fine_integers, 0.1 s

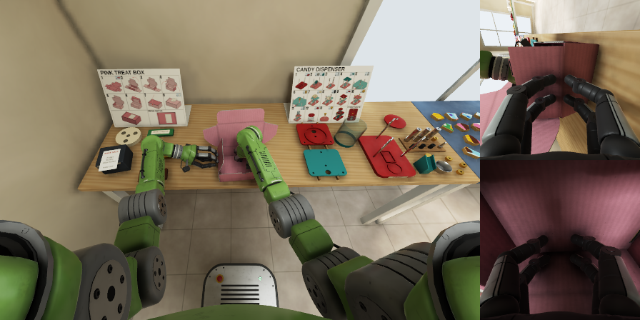R 637 -27 875, 35 2 -94, -6 100 0, 34, tips 18 -26 147, 18 24 146, -18 25 147, -18 -25 147. L 575 117 938, 9 -88 -47, -4 46 -89, 12, tips 19 14 146, 18 -14 146, -18 -14 146, -18 14 147. Base. Head 0 55. Camera 104 2 1607, 57 0 -82, 0 -100 0
63713,-2712,87461,-860,27869,193,3419,1782,-2571,14689,1842,2448,14646,-1842,2474,14659,-1842,-2503,14667,57486,11679,93784,-1223,26426,-15963,1195,1851,1426,14647,1842,-1369,14605,-1842,-1376,14614,-1842,1402,14658,0,0,0,8,9590

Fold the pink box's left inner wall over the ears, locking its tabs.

63602,-2850,86840,-876,27921,184,4056,1882,-2671,14689,1842,2963,14747,-1842,2501,14667,-1842,-2518,14603,57485,11598,92290,-1266,26492,-15896,1290,1851,1406,14678,1842,-1469,14705,-1842,-1444,14656,-1842,1371,14673,-8,-3,-2,5,9588
